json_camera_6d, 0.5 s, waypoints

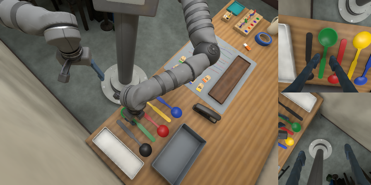R -223 -65 612, -9 38 92, -99 0 -10, 124. L -19 132 742, 0 46 89, 70 -63 33, 30. Camera 787, 9 -38 -92
{"right": {"position": [-0.223, -0.065, 0.612], "rotation": [0.042, 0.924, -0.380, -0.995, 0.002, -0.103], "gripper": 0.124}, "left": {"position": [-0.019, 0.132, 0.742], "rotation": [-0.713, -0.621, 0.325, 0.701, -0.632, 0.330], "gripper": 0.030}}

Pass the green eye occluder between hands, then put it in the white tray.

{"right": {"position": [-0.223, -0.065, 0.612], "rotation": [0.041, 0.924, -0.380, -0.995, 0.002, -0.103], "gripper": 0.124}, "left": {"position": [-0.021, 0.147, 0.774], "rotation": [-0.713, -0.622, 0.325, 0.702, -0.631, 0.330], "gripper": 0.030}}
